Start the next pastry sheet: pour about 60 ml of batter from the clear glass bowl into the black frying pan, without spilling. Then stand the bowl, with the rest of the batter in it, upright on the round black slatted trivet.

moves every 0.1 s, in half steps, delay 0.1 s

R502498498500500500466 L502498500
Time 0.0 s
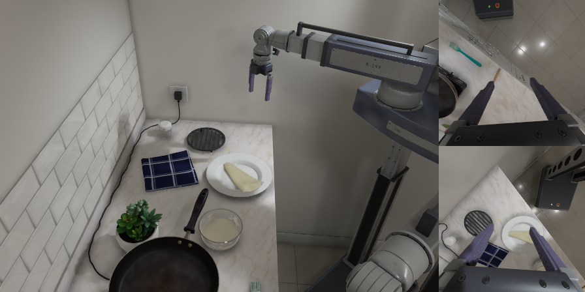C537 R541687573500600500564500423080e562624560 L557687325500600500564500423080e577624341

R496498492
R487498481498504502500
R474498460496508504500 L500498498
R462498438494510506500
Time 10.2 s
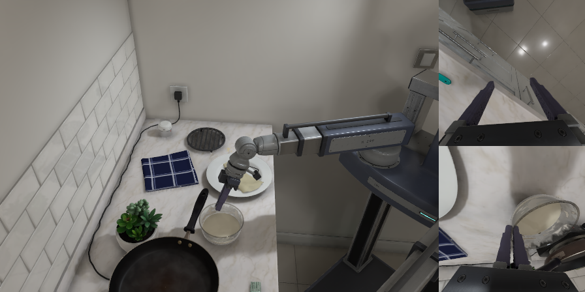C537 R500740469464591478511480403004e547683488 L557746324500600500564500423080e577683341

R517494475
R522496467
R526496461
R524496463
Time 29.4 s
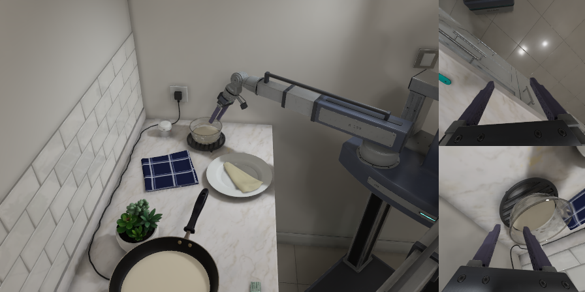C537 R495737606456590505443477421050e543681587 L557743325500600500564500423080e577681340

R502436500e508452498 L500438500e500452500
R502436498e508452498 L502436500e500452500
R500440498e502452500 L502440498e500452500
R500442498e500452500 L502438498e500452500
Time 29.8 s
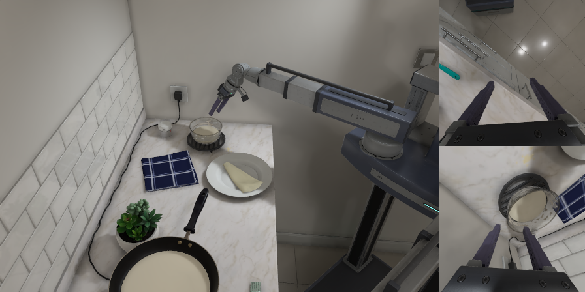C537 R495728606454589506443476421050e544673587 L557735325500600500564500423080e577673341

R500440498e502452500 L500438498e500452500
R502442498e502454500 L500440500e500454500
R502442498e502454500 L502440500e500454500
R502444500e500454502 L502442498e500454500
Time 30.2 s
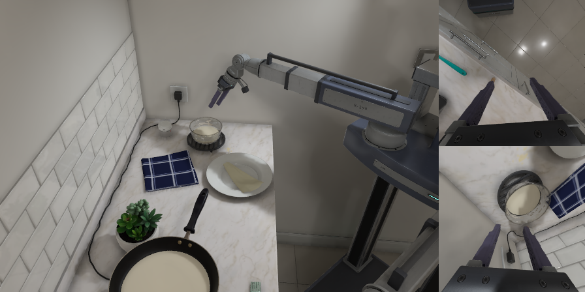C537 R495718606455589506443476421050e544663587 L557725325500600500564500423080e577663341

R500452500e494452502 L502450498e500452500
R500466498e494466502 L500464498e500466500
R500484498
hold
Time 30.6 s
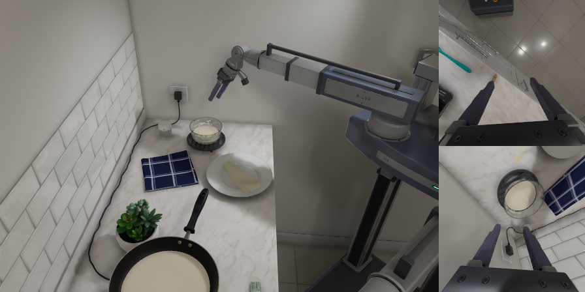C537 R495710606456590505443477421050e543654587 L557716325500600500564500423080e577654340

hold
hold
hold
hold
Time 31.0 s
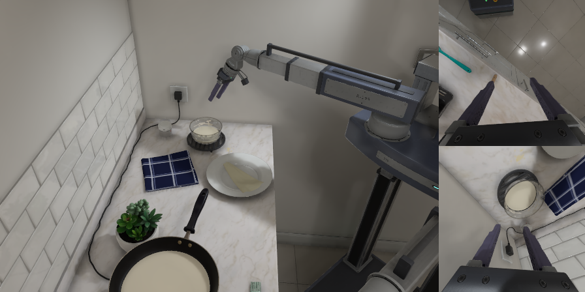C537 R495710606456590505443477421050e543654587 L557716325500600500564500423080e577654341

hold
hold
hold
hold
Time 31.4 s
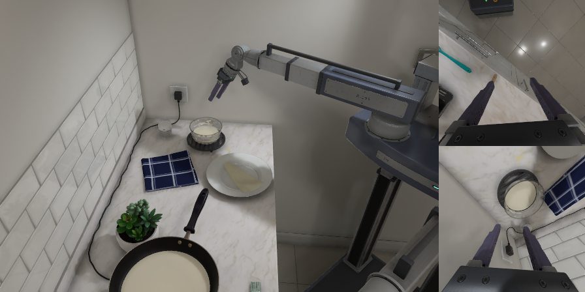C537 R495710606456590505443477421050e543654587 L557716325500600500564500423080e577654341

hold
hold
hold
hold
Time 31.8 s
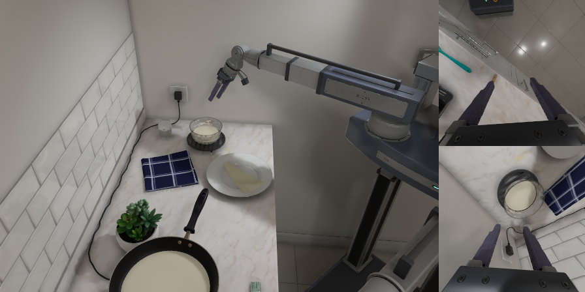C537 R495710606456590505443477421050e543654587 L557716325500600500564500423080e577654340

hold
hold
hold
hold
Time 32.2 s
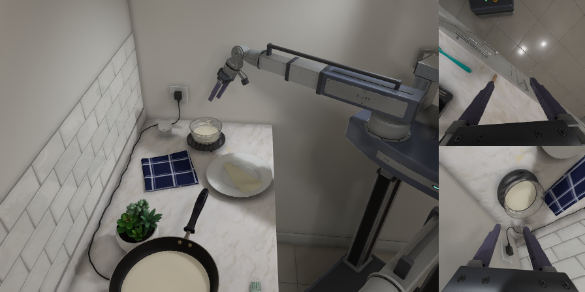C537 R495710606456590505443477421050e543654587 L557716325500600500564500423080e577654340

done
